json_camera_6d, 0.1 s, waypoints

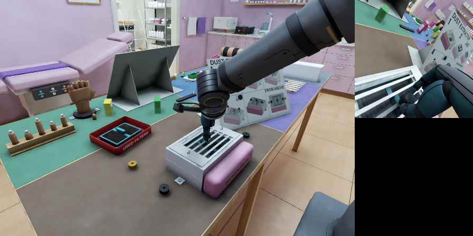R 90 46 595, -1 86 51, 30 -48 82, 13, tips 13 22 104, 13 56 106, 6 38 52. Base. Camera 428, 2 -88 -47
{"arm": {"position": [0.090, 0.046, 0.595], "rotation": [-0.954, -0.163, 0.250, 0.299, -0.484, 0.822], "gripper": 0.013, "thumb": [0.013, 0.022, 0.104], "index": [0.013, 0.056, 0.106], "middle": [0.006, 0.038, 0.052]}, "base": [0.000, 0.000, 0.000]}

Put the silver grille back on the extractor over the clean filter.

{"arm": {"position": [0.090, 0.046, 0.595], "rotation": [-0.957, -0.160, 0.243, 0.290, -0.485, 0.825], "gripper": 0.020, "thumb": [0.013, 0.018, 0.104], "index": [0.013, 0.062, 0.105], "middle": [0.006, 0.037, 0.057]}, "base": [0.000, 0.000, 0.000]}
